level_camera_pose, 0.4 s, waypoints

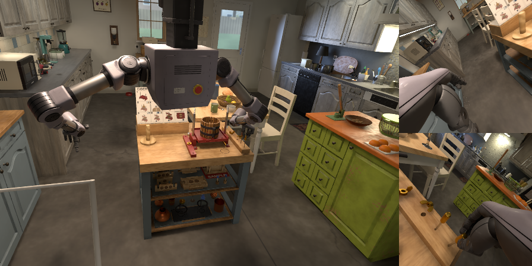R 410 780 1623, 0 100 0, 86 0 51, 10, tips 15 32 125, 21 57 126, 5 57 126, -11 40 66, -27 38 59. L -648 702 1192, 0 100 0, 43 0 -90, 96, tips 15 12 123, 26 -105 124, 5 -106 125, -16 -106 122, -40 -102 103. Base. Camera 1653, 3 43 90, 100 -7 0
R603695656500600500586500551010t500500500i500500500m500500500r500500500l500500500 L338676548500600500543500410096t500500500i500500500m500500500r500500500l500500500 B500500500

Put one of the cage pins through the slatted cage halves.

R603694656500600500586500551000t501513496i499492497m500495497r500500495l500500496
